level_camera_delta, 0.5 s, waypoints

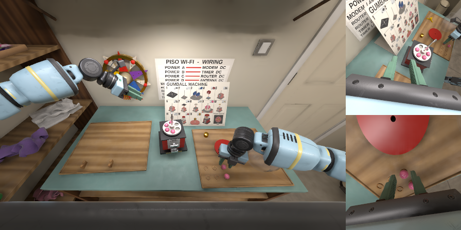R 265 582 246, -3 100 -5, 94 1 -33, 35. L -165 323 469, 67 70 24, 34 0 -94, 30. Base. Head 0 44. Camera 628, 0 70 72, 100 0 0

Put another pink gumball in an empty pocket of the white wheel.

R499523499500500500500 L500500500 B500500500
